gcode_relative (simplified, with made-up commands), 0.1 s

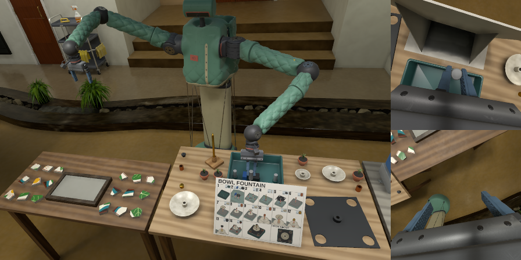R 700 -577 542, 0 0 -100, 0 -100 0, 110. L 868 533 218, 49 10 -87, 20 -98 -1, 21. Base. Camera 1815 702 1263, -71 -34 -62, -37 92 -9

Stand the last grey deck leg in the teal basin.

T1 G91 G1 X0.0 Y0.3 Z0.2
T2 G91 G1 X-6.5 Y3.9 Z-25.8 A0.1 B0.1 C-0.8 S10.7
